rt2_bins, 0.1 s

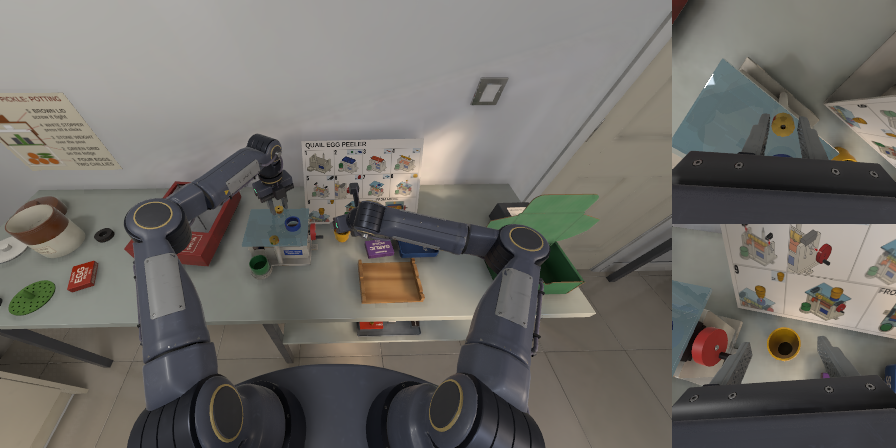R 595 -31 920, 60 22 -77, 34 -94 0, 82. L 638 189 939, 0 0 -100, 61 -79 0, 34. Base. Camera 52 0 1558, 64 0 -77, 0 -100 0

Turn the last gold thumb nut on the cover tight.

0 128 128 128 128 128 128 66 128 128 128 128 128 168 254 128 128 128
